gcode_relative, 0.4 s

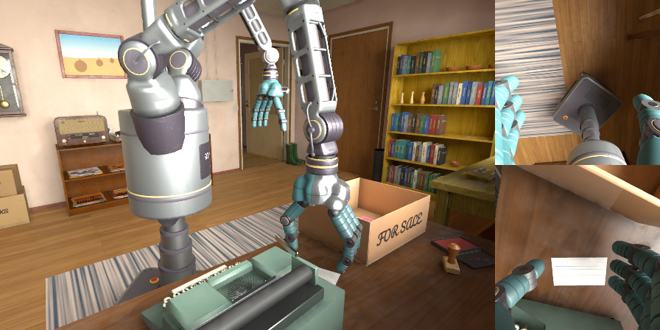R 589 -387 59, 0 1 -100, 90 -43 0, 122, tips 0 -77 232, 37 74 235, 0 74 235, -37 74 235. L 423 428 332, 0 0 -100, 58 -82 0, 202, tips 0 120 232, 37 -117 234, 0 -117 234, -37 -117 234. Camera 480 -1142 495, -11 96 -24, 99 11 -2

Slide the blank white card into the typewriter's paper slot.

T1 G91 G1 X0.0 Y-5.6 Z-9.4 A-0.2 B0.0 C0.2 S122.1
T2 G91 G1 X0.1 Y-0.1 Z0.0
